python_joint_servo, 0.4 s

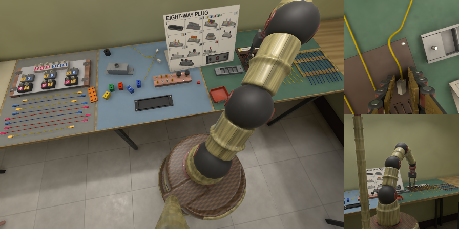R joints 58 32 22 66 2 61 -24, 411 -589 29, 1 4 -100, 58 82 4, 24. Torso joints 29. Base. Camera 29 157 737, 37 -20 -91, -47 -88 0
arm.servo_j([1.011, 0.566, 0.384, 1.153, 0.036, 1.059, -0.414])
arm.gripper.move(0.024)
torso.move(0.029)
base.move(0.000, 0.000, 0.000)

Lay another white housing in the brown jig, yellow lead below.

arm.servo_j([1.087, 0.739, 0.292, 0.985, 0.219, 1.337, -0.564])
